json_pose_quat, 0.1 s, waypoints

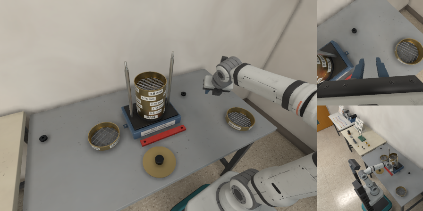R 431 -116 998, 40 -32 -86, -64 -77 -1, 30. Base. Camera 68 422 1489, 59 -40 -70, -53 -85 3
{"arm": {"position": [0.431, -0.116, 0.998], "rotation": [0.085, 0.906, -0.331, 0.250], "gripper": 0.030}, "base": [0.000, 0.000, 0.000]}

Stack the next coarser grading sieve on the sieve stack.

{"arm": {"position": [0.386, -0.173, 0.962], "rotation": [0.083, 0.908, -0.323, 0.252]}}
